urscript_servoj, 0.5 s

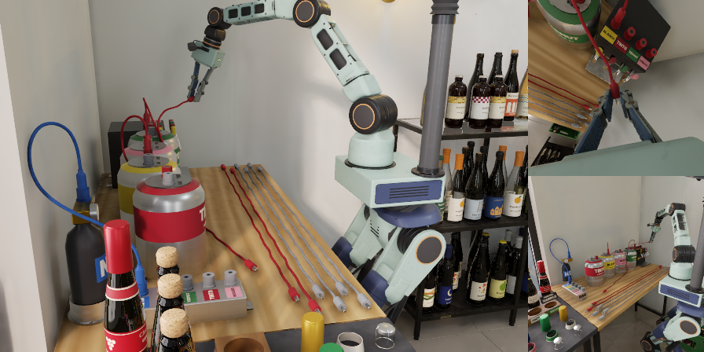R joints 56 34 11 64 3 63 -98, 493 -486 303, 33 -15 -93, 69 -64 34, 16. Torso joints 325. Base. Camera 671 1325 551, -22 -93 -29, -97 23 0
servoj([0.9819, 0.5954, 0.1857, 1.1225, 0.0516, 1.0965, -1.7019])
rq_move(225)
set_torso([0.325])
set_base([0.000, 0.000, 0.0000])

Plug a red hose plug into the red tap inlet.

servoj([0.9669, 0.7832, 0.1937, 1.0579, -0.1460, 1.1616, -2.1174])
rq_move(255)
